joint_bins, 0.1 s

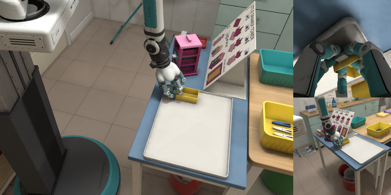R joints -18 65 109 40 -19 -10, 563 111 28, 40 -9 -91, 89 -19 41, 23, tips 0 -19 147, 19 -6 147, 12 17 146, -11 15 147, -18 -6 147. Torso joints 894. Base. Camera 464 -726 830, -2 70 -71, 100 6 3

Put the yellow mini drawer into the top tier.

128 128 128 128 128 128 7 128 127 128 129 127 128 129 129 128 128 128 128 127 128 128 128 128 128 128
